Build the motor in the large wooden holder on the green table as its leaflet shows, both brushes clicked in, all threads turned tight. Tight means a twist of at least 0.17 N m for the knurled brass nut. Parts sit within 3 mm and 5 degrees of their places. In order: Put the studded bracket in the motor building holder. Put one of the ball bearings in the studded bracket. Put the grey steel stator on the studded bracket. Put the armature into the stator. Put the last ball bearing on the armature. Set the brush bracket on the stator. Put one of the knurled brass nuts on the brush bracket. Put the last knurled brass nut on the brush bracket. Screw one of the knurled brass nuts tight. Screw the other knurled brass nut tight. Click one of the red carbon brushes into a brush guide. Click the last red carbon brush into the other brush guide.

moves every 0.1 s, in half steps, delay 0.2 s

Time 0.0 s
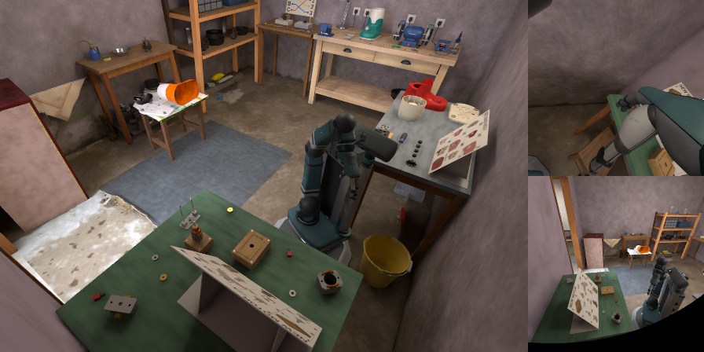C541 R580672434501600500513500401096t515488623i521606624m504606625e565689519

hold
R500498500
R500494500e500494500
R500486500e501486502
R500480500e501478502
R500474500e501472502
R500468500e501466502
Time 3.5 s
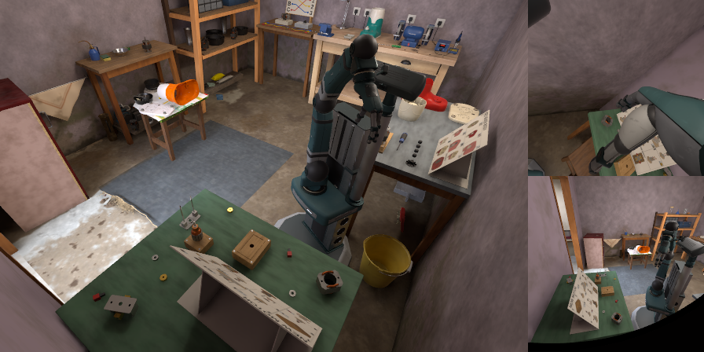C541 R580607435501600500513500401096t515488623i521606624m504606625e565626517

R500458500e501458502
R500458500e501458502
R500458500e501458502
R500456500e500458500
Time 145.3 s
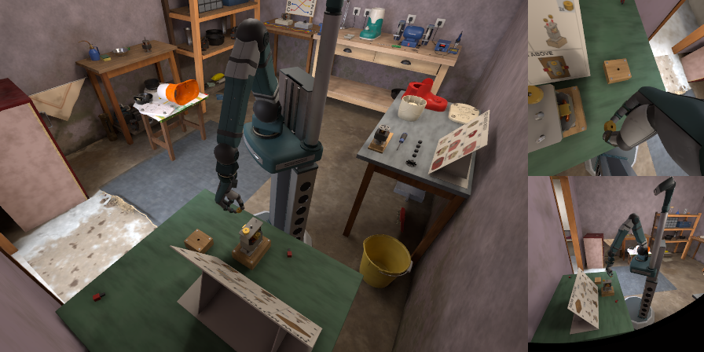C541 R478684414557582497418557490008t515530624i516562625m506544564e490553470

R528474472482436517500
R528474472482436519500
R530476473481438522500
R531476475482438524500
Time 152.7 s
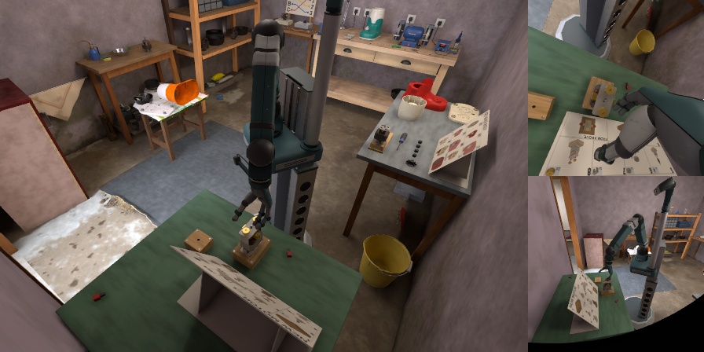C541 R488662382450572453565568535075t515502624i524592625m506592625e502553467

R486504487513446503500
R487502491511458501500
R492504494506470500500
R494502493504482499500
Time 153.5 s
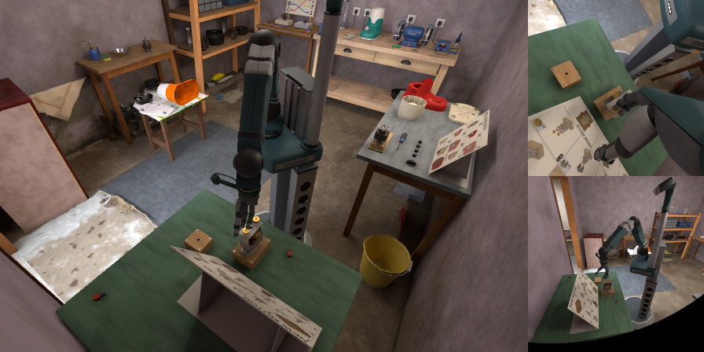C541 R484663377482580443524560576075t515502624i524592625m506592625e499558459

R502518501
R502534501500506500500
R495528505500546500500
R488512508500590500500
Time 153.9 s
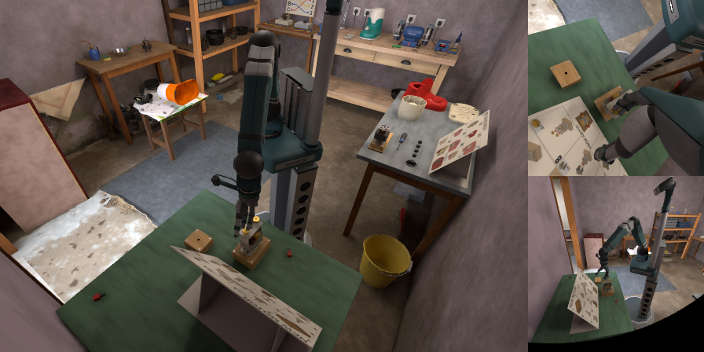C541 R485666377482580443524560576075t515502624i524592625m506592625e499558458

R484510511498614501500
R485510512498618501500i500505500
R488508516498620501500i500506500m500503501
R491508519498620501500i500507500
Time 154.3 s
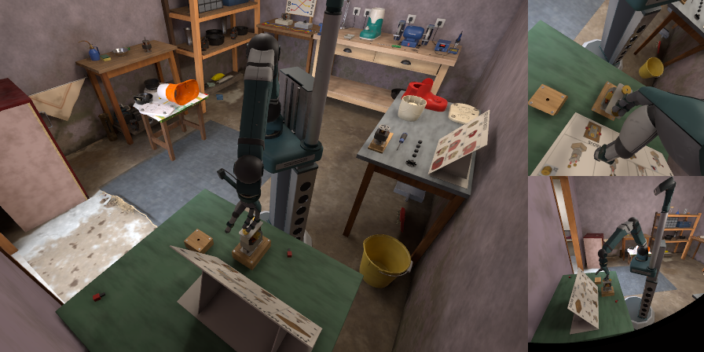C541 R481667380451580465564560547071t515502624i524588625m506590625e498560456

R495508520498622501500i500508500m500504501
R499510521500622500500i500509500
R504510522500622500500i500510499
R508510521500622500500m501504501
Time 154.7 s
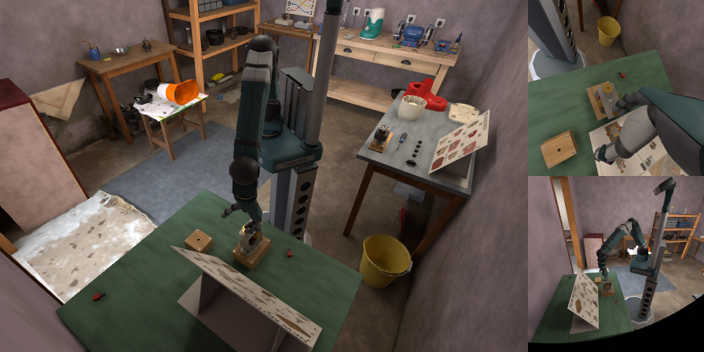C541 R480667386441580514578560482072t515502624i524588626m506591625e497561455

R513512517500622500500i501511498
R516512514500620500500i501512498m501504500
R519510509502620499500
R520510505504618499500i501513498
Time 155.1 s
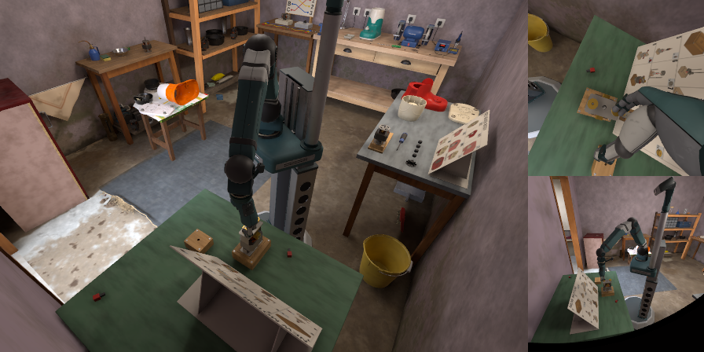C541 R485667391479581555528559424072t515502624i524588626m506591625e496560456

R521510501504618499500i501513498
R522510496502618499500i501514498
R519510493502616499500m501504501
R517512487504616499500i501514498
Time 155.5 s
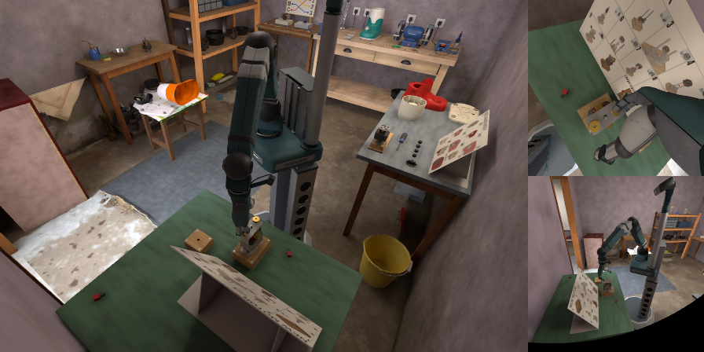C541 R490667391522581555470559425073t515502624i524589626m506592625e496559458

R514512484504616499500i501515497
R512512482504614499500
R507512481502614499500i501515497
R502512479502614499500i501515497
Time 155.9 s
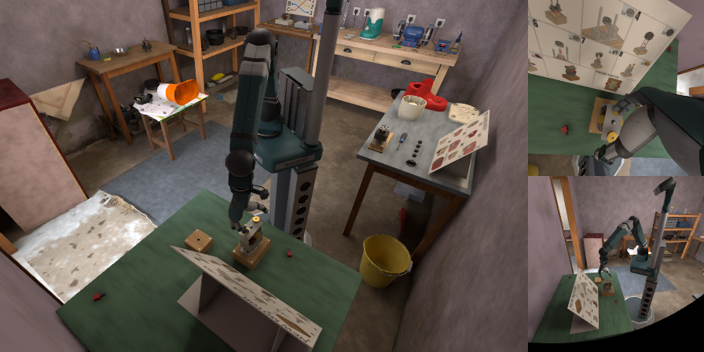C541 R494667387556580520425560471074t515502624i524590626m506592625e496557460

R497512480502614499500
R493514481502614499500
R489514482502614499500
R488512485502614499500m500503500
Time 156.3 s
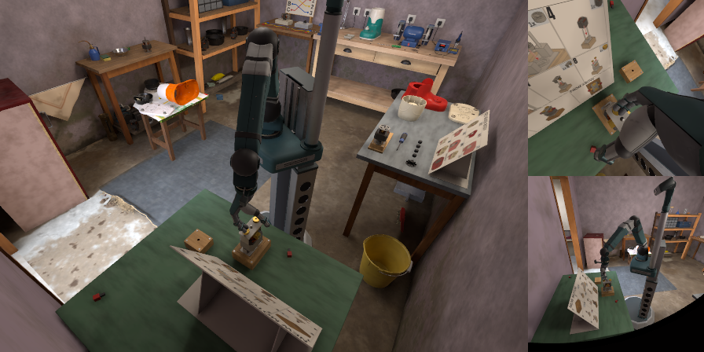C541 R494667380551580467432561542075t515502624i524591625m507592625e498557460

R485512490502614499500i501515497
R483510492500608500500
R489498497500570500500
R496486501500522500500
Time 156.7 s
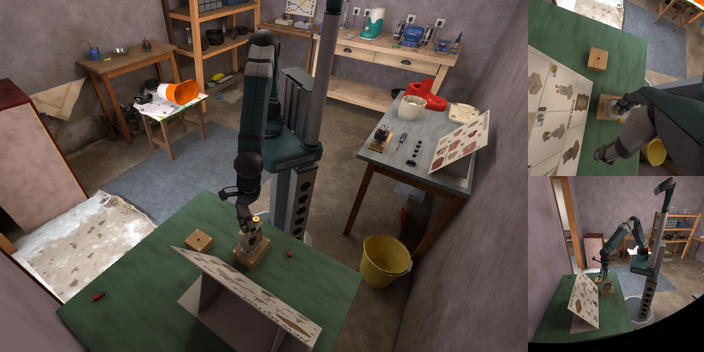C541 R489667377518580443476560576075t515502624i524592625m507593625e499558459

R507486504500460500500i500512498m500499500
R514492507498414501500i500501501m500498500
R517498510498392501500i499489503m500497500
R518500512500388500500i499487502
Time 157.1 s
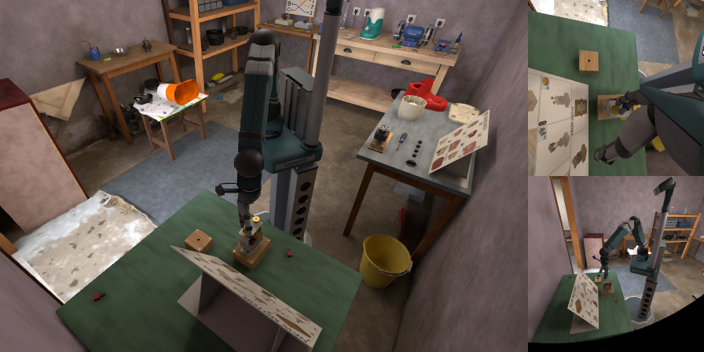C541 R490665377524580445469560574083t515502624i524606623m507594625e499557460

R515500517500386500500i500490501
R509500518500386500500
R506500521500388500500
R502500522500388500500
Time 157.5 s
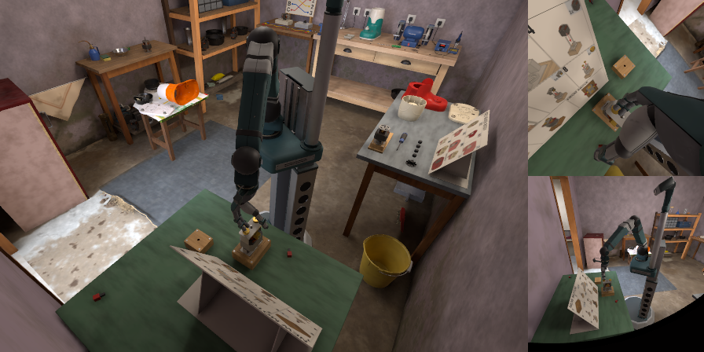C541 R494665381554580474428560535076t515502624i524593625m507592625e498556461

R498500521500386500500
R493500521500386500500
R490500517500386500500
R486500516500386500500
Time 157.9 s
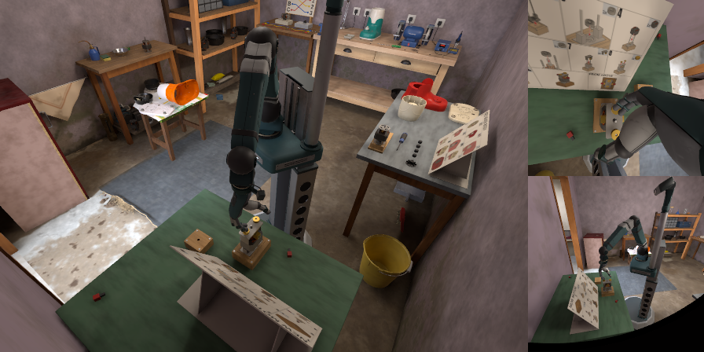C541 R494665388554580527429560464075t515502624i524592625m507592625e497557461

R483500513500386500500
R480500510500384500500
R479500506500384500500
R480500501500384500500
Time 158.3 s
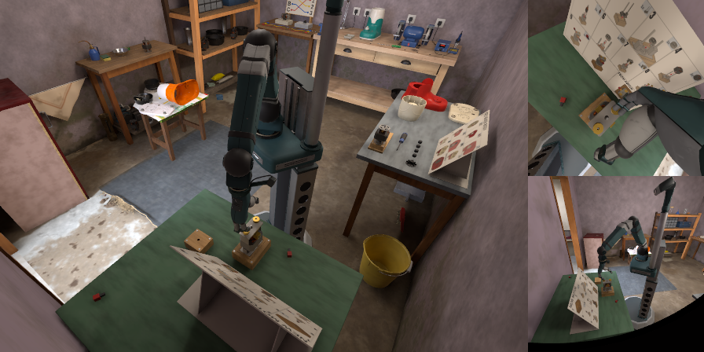C541 R489665392516580558479560423075t515502624i524592625m507592625e496558459

R480500495500382500500
R479500491500380500500
R482500488500382500500
R486500485500382500500
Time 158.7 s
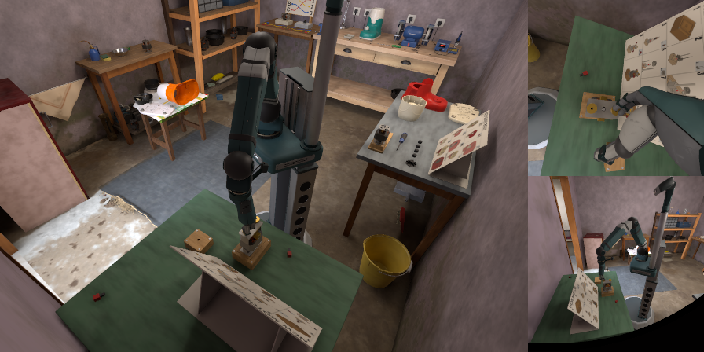C541 R483665391466580550544560433075t515502624i524592625m507592625e496559457

R489500482500380500500
R492500479500380500500
R498500478500382500500
R502500479500380500500
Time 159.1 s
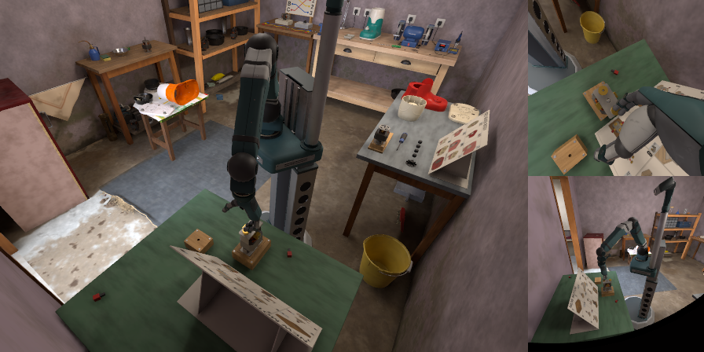C541 R480665385440580507579560490075t515502624i524592625m507592625e497560456

R507500479500380500500
R512500482500382500500
R517504485500382500500
R517508487500390500500
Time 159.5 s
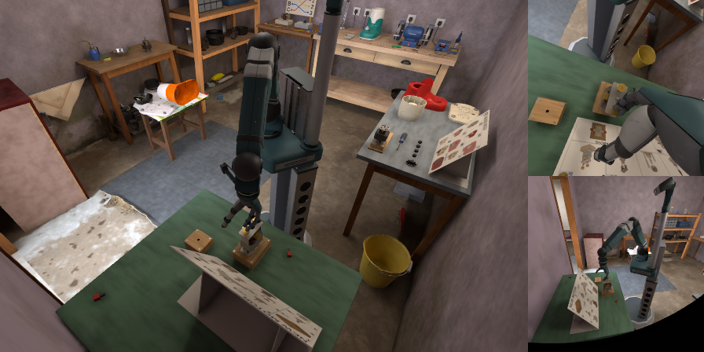C541 R481665380452580464564560548075t515502624i524592625m507592625e498559457

R511506493500430500500
R503500497500474500500
hold
hold
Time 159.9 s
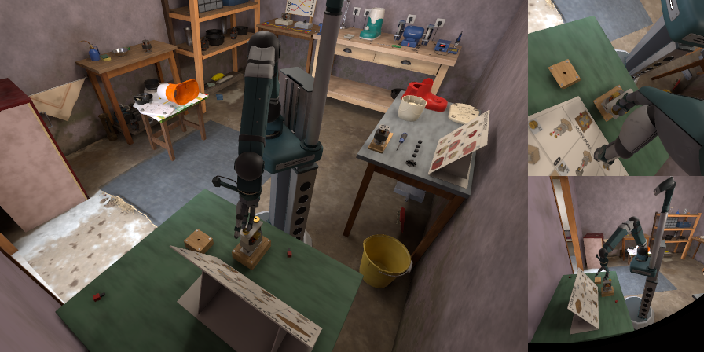C541 R485666377482580442524560576075t515502624i524592625m507592625e499558458

R500512500
R499522502500508500500
R493518506500548500500
R486512508500590500500i500503500
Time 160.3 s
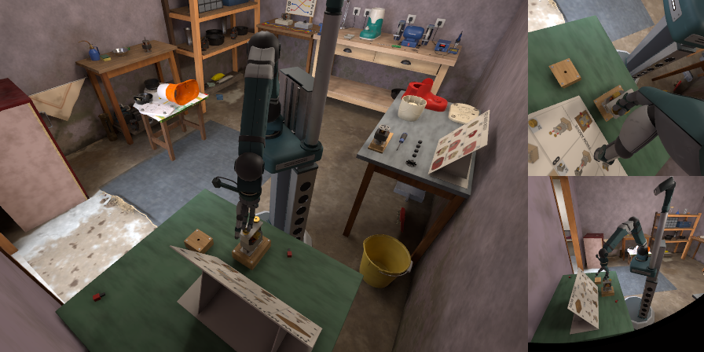C541 R485667377482580443524560576074t515502624i524590625m507592625e499559458

R482510511500614500500m500503500
R483510515498620501500i500507500
R486510518498620501500i500508500m500504501
R491510519498620501500i500509500m500505501
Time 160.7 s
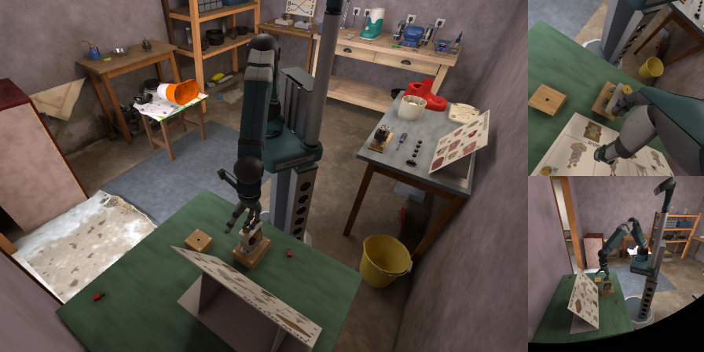C541 R481667380451580465565560547071t515502624i524587625m507589625e498560456

R496510522500622500500i501511499
R500510523500622500500i501511499m500505501
R506510521500622500500i501512498m500505501
R510512520500620500500i501513498m500505501
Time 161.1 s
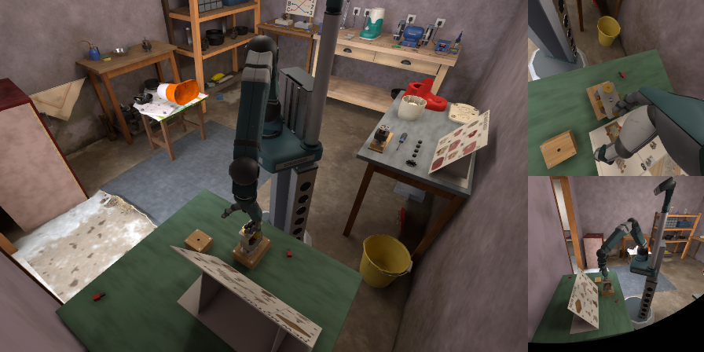C541 R480667386441580514578560481072t515502624i523587626m506590625e497561455

R513512517500620500500i502514498
R516512514502622499500m500506501
R519512509502620499500i502515498
R522512504502620499500
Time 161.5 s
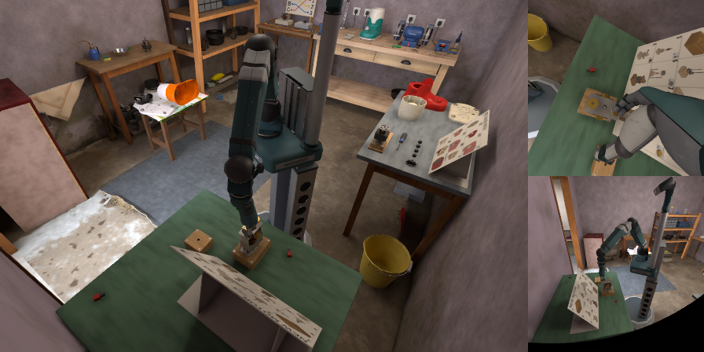C541 R484667391472581552536559428072t515502624i523588626m506590625e496560456

R523512500504618499500i502516497m500506500
R522512496504618499500i502516497m500507500
R520512490504618499500i502517497
R517512487504616499500
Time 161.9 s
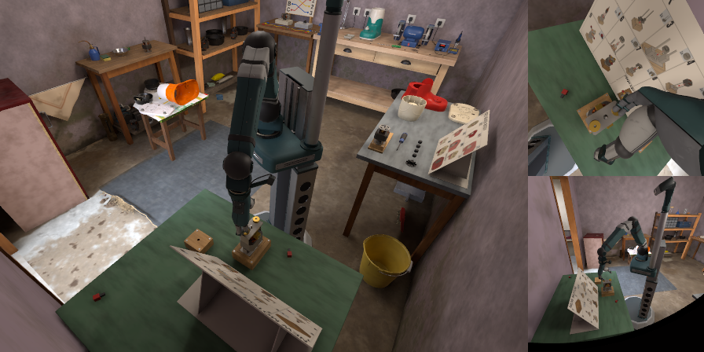C541 R490667391522581555470559425073t515502624i523589626m506591625e496559458

R514512482504614499500i503517497m501506501
R509514481504614499500
R505514480502614499500
R502514479502614499500i503517497
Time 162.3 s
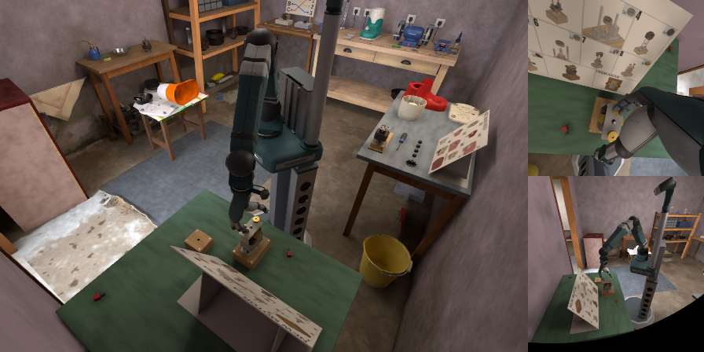C541 R494667387556580520425560471074t515502624i523590625m506592625e497557460

R496514478502614499500
R492514479502614499500i503517496
R489514482502614499500
R486516485502616499500i503517496m500505500
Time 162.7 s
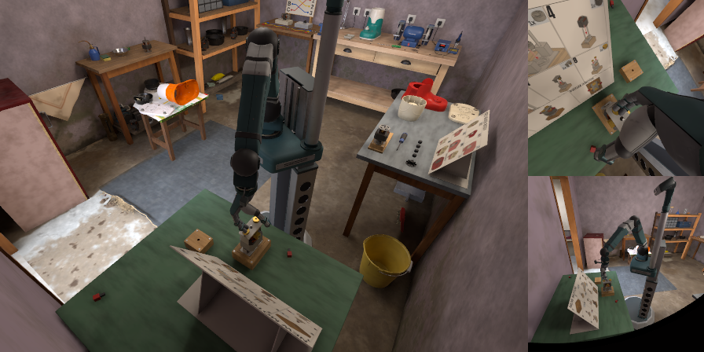C541 R494667381554580473428560535075t515502624i524591626m507593625e498557460

R480514489502616499500m500504500
R481512493500608500500i502517497
R487500497500568500500
R494488502500520500500m499503501
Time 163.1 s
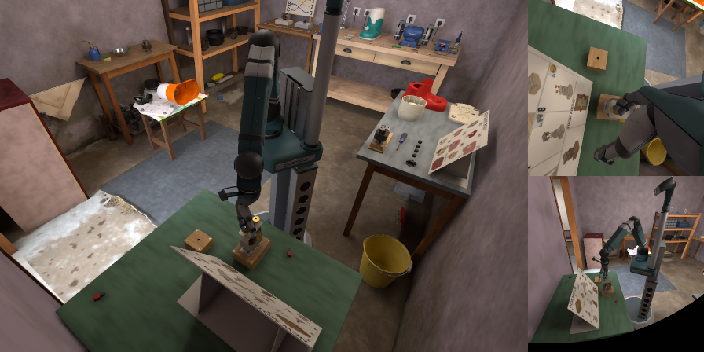C541 R489667376512580441484560578076t515502624i524592625m507593625e499558458

R505488505498460501500m499500500
R515494508498414501500i501506498m499497500
R519498509500392500500i498490502m500496499
R518500512500388500500i498486503
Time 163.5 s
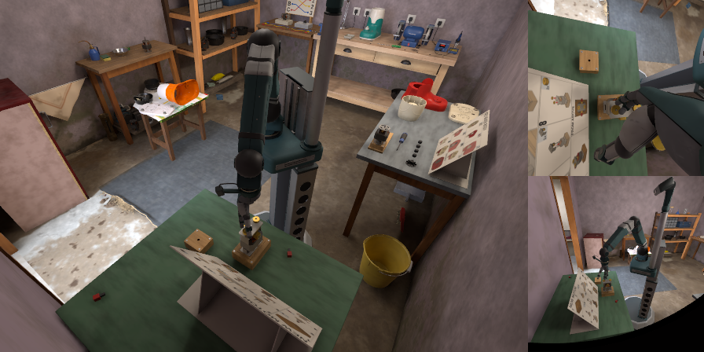C541 R489665377518580442476560576085t515502624i526607622m506596626e499557460

R512500515500388500500i498487503
R510500520500386500500
R506500521500386500500
R503500520500388500500i500499500
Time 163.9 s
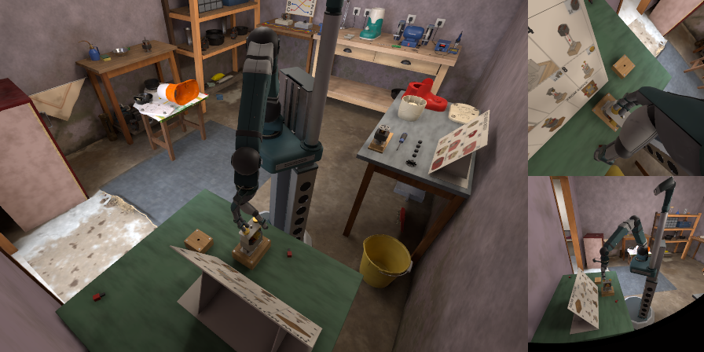C541 R494665382556580479425560528076t515502624i524593626m506592625e498556461

R498500521500388500500
R493500521500388500500
R489500520500386500500
R486500516500386500500
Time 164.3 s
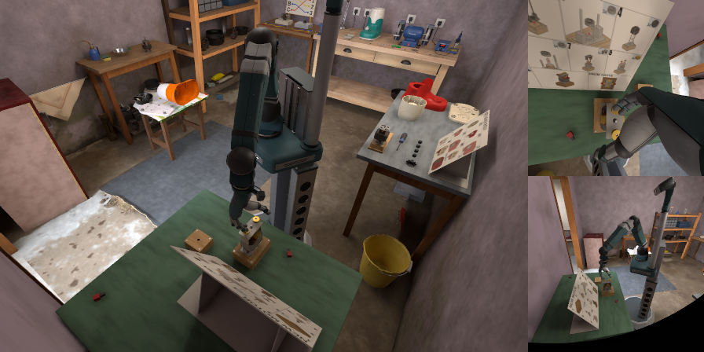C541 R495665387556580521425560472075t515502624i524592626m506592625e497557461

R483500513500386500500
R482500509500384500500
R479502506500384500500
R478502502500384500500
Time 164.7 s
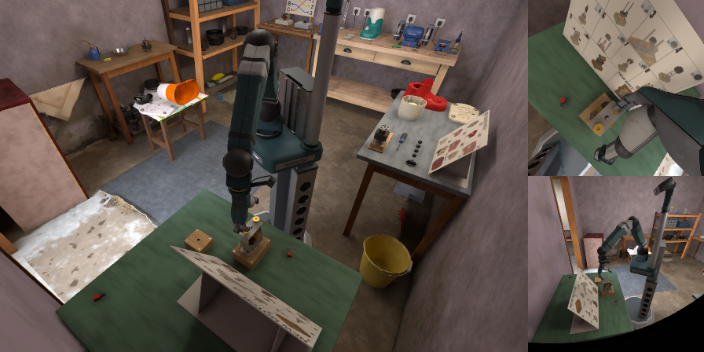C541 R490665392522580556471560426075t515502624i524592626m506592625e496558459

R478500496500382500500
R481500491500382500500
R482500488500382500500
R486500485500380500500
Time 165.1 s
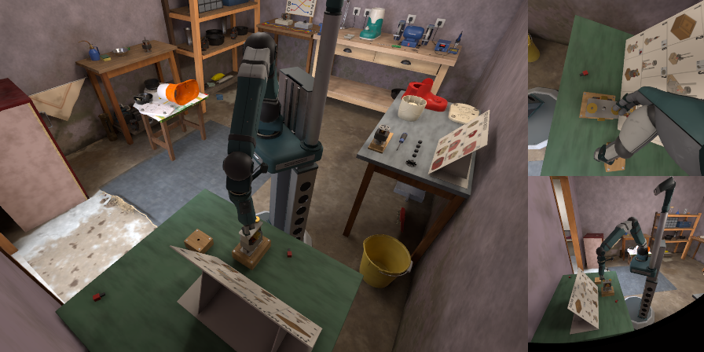C541 R483665391467580550544560433075t515502624i524592626m506592625e496559457

R489500482500380500500
R492500479500382500500
R498500478500382500500
R502500479500380500500
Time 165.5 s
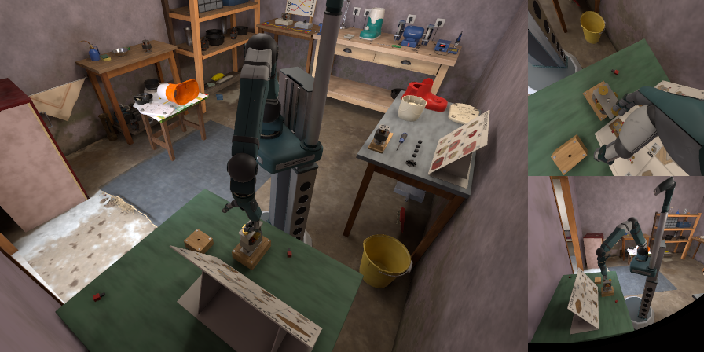C541 R480665386441580513578560482075t515502624i524592626m506592625e497560456

R509498479500380500500
R511500480500382500500
R515504486500384500500
R516506489500392500500
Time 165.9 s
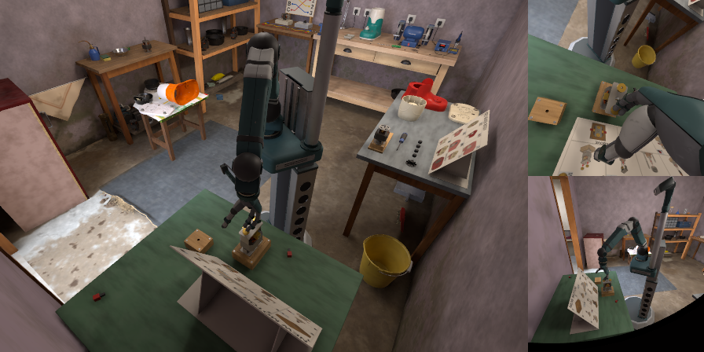C541 R482665379456580459559560554075t515502624i524592626m506592625e498559457

R512504492500430500500
R505502496500472500500
hold
hold
